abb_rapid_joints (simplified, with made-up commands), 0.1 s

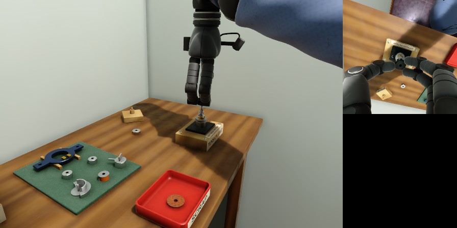R joints 20 -6 -10 90 -7 -110 -126, 791 -68 101, 1 0 -100, -81 58 -1, 17, tips 0 -22 158, 15 19 160, -15 17 160. Torso joints 930. Base. Camera 287 188 289, 88 -31 -37, -33 -94 1
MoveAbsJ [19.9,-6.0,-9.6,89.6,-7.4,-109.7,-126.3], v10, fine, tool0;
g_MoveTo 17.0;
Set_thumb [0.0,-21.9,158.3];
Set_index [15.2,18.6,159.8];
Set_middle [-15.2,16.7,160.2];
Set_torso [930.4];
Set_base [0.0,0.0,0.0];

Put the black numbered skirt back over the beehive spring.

MoveAbsJ [19.8,-5.9,-9.7,89.3,-7.4,-109.2,-126.2], v20, fine, tool0;
g_MoveTo 2.4;
Set_thumb [0.0,-19.2,157.3];
Set_index [15.2,15.8,158.6];
Set_middle [-15.2,14.0,159.1];
Set_base [-0.1,-0.1,0.0];
